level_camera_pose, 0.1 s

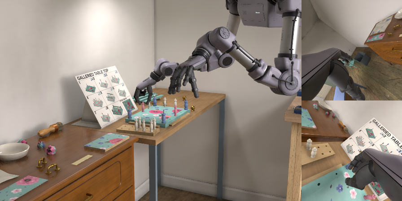R -43 492 2048, -3 100 1, -100 -3 -5, 24, tips 15 27 125, 22 67 125, 5 66 125, -11 40 66, -27 38 59. L 115 288 1339, -4 93 -36, 77 26 58, 96, tips 15 12 123, 26 -105 124, 5 -106 125, -16 -106 122, -40 -102 103. Base. Camera 604, 0 23 97, 100 1 0
R489623762497600501400497495024t500500500i500500500m500500500r500500500l500500500 L529572585496593464577526558096t500500500i500500500m500500500r500500500l500500500 B500500500

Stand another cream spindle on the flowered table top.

R487623748498600501400498495024 L529572585496593465577526558096
